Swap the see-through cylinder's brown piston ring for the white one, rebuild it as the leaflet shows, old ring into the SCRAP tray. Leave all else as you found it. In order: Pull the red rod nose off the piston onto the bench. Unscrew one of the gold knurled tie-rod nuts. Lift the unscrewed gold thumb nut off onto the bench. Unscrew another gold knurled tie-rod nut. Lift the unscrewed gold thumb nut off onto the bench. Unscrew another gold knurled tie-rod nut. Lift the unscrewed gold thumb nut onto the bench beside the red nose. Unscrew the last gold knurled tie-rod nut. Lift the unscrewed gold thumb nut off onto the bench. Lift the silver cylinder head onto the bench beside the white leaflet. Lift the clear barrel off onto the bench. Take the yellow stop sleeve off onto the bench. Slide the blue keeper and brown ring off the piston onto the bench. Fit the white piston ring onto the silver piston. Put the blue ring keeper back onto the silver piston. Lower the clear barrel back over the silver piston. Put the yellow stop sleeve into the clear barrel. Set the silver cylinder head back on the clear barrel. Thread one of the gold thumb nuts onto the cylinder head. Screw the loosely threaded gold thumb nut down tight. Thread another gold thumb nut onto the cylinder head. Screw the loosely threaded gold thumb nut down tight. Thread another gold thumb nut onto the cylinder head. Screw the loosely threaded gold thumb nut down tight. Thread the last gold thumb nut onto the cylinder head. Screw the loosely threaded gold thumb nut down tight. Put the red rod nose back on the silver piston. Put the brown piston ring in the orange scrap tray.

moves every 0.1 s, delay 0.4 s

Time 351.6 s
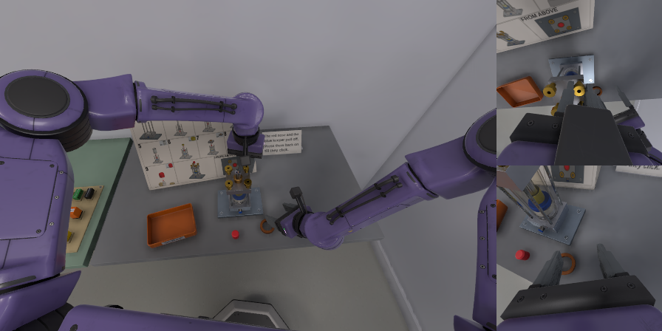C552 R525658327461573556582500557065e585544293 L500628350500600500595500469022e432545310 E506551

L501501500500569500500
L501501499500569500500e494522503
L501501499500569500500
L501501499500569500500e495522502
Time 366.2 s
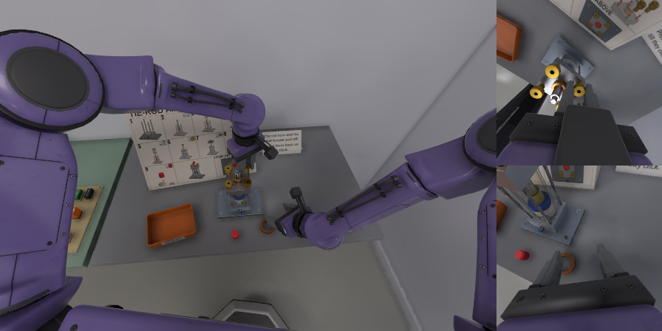C552 R525658327461573556582500557065e585544293 L500629350500600500588500548022e447530301 E506551

L500500499500564500500
L500500499500565500500
L500500499499565500500e486522508
L500500499499565500500
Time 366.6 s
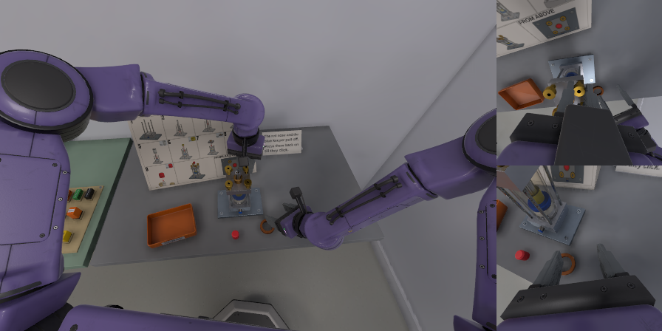C552 R525658327461573556582500557065e585544293 L500629350500600500594500466022e438537306 E506551

L500500499500564500500e488523507
L500500499500564500500
L500500499500565500500e491522505
L500500499500565500500
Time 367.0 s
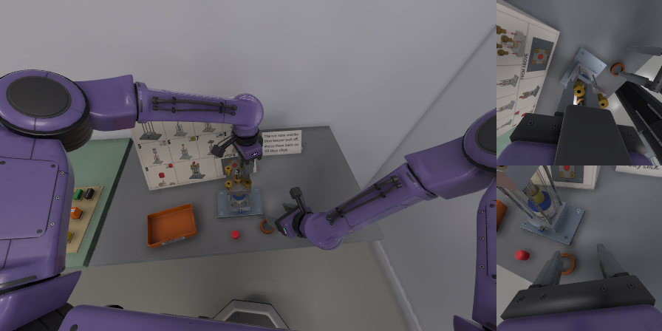C552 R525659327461573556582500557065e585544293 L500629350500600500537500407022e433544309 E506551

L500500499500565500500
L500500499500565500500e495520504
L500500499500565500500
L500500499499564500500e496521503
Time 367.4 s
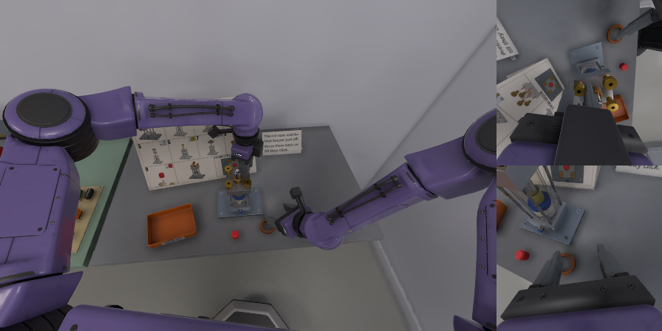C552 R525658327461573556582500557065e585544293 L500629350500600500454500411022e429552311 E506551

L500500499499564500500
L500500499500565500500e497520502
L500500499500565500500
L500500499500565500500e498519501
